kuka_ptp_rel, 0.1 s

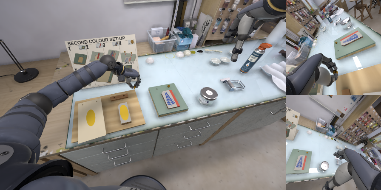R joints 107 41 -73 105 -104 97 -119, 537 -151 422, 0 0 -100, 100 0 0, 96, tips 15 -12 123, 21 106 124, 4 106 125, -13 107 122, -28 104 102. L joints 49 45 -51 90 72 -58 -14, 596 201 93, 1 -3 -100, -70 71 -3, 9, tips 16 -36 124, 24 -60 125, 6 -59 125, -10 -42 56, -22 -42 51. Torso joints 833. Base. Camera 124 20 619, 61 16 -77, 26 -97 0

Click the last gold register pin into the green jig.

L: PTP_REL {A1 0.12, A2 -2.32, A3 -0.59, A4 0.13, A5 -5.83, A6 0.33, A7 7.16}
L: GRIP(0.0)
L: SET_thumb({thumb_x 0.0, thumb_y -1.0, thumb_z 0.0})
L: SET_index({index_x -0.2, index_y 1.5, index_z -0.7})
L: SET_middle({middle_x 0.2, middle_y 1.9, middle_z 0.2})
